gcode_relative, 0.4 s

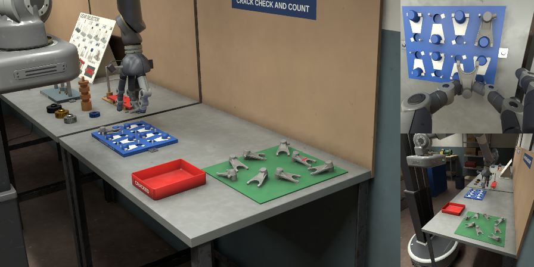R 484 357 85, -7 -18 -98, -7 98 -17, 18, tips 0 -22 175, 30 95 176, 0 19 177, -30 94 176. Base. Camera -252 -1370 652, 46 82 -34, 86 -50 -5

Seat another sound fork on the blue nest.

G91 G1 X-4.4 Y18.2 Z-36.6 A10.1 B-0.2 C-1.2 S2.9
